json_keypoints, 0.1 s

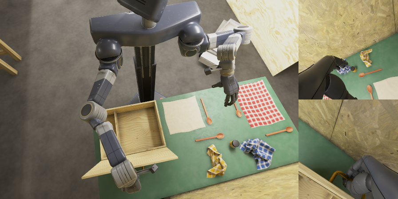R 638 -206 1245, -44 0 -90, 90 -1 -44, 0, tips 15 41 123, 21 49 125, 5 47 123, -12 49 121, -28 53 108. L 374 304 1293, 0 0 -100, -97 -24 0, 96, tips 15 12 123, 21 -106 124, 4 -106 125, -13 -107 122, -28 -104 102. Base. Camera 629 -133 2060, -38 8 -92, 22 97 0
{"right": {"points": [691.0, -205.4, 1352.8, 628.8, -205.4, 1249.7, 646.7, -205.6, 1240.8], "thumb": [15.4, 41.1, 123.5], "index": [21.0, 49.3, 124.9], "middle": [5.3, 46.8, 122.9], "ring": [-12.0, 48.8, 120.9], "little": [-28.1, 53.0, 107.5]}, "left": {"points": [374.3, 303.9, 1412.6, 317.6, 290.5, 1292.7, 430.3, 318.1, 1292.5], "thumb": [15.1, 12.0, 123.1], "index": [21.1, -105.7, 124.2], "middle": [4.0, -106.2, 125.3], "ring": [-12.5, -106.9, 121.6], "little": [-28.1, -104.4, 102.2]}, "base": [0.0, 0.0, 0.000]}

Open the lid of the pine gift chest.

{"right": {"points": [686.2, -204.5, 1350.9, 623.3, -204.1, 1248.1, 641.5, -204.4, 1239.0], "thumb": [20.9, 68.8, 110.4], "index": [19.0, 31.5, 116.0], "middle": [5.2, 42.9, 120.6], "ring": [-12.1, 46.9, 119.6], "little": [-25.4, 50.3, 106.4]}, "left": {"points": [373.3, 305.0, 1412.7, 316.8, 291.4, 1292.7, 429.4, 319.1, 1292.6]}, "base": [3.7, -0.2, -0.001]}
